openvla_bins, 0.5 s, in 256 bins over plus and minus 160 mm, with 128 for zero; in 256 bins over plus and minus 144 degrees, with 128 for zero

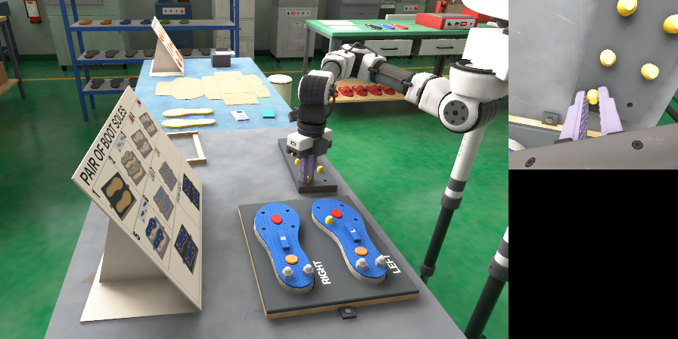R 134 16 965, -2 88 48, 79 -28 54, 15. Base. Camera 510, 2 -88 -48

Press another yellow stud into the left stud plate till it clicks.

131 102 107 128 128 128 0 128 128 128
